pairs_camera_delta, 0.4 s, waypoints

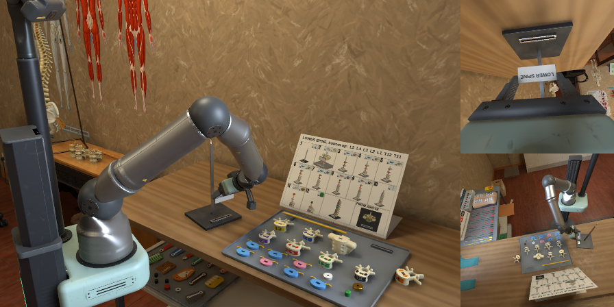R -19 140 1498, -44 37 82, -83 19 -53, 79. Base. Camera 754, -1 -94 -33

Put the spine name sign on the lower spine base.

position x=-12 y=-2 z=+4 rotation rx=+0.0 ry=-1.9 rz=-0.8 grip=-8 | base forward=+0 left=+0 turn_left=+0.0
